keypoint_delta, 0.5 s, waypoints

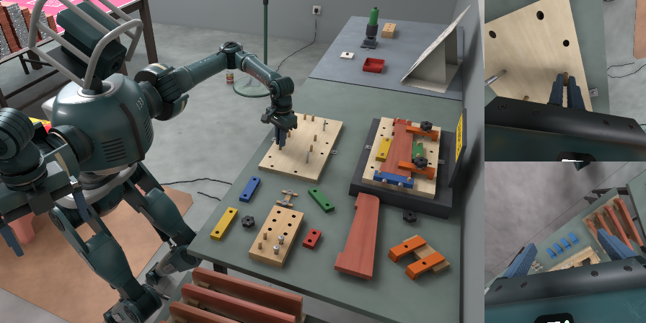R -361 518 497, 1 100 0, 75 -1 66, 110. L 108 775 1139, 0 100 0, -59 0 81, 9. Base. Camera 1605, -2 60 80, 100 3 0

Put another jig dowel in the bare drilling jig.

R500500500 L500510500493501509506501491 B500500500
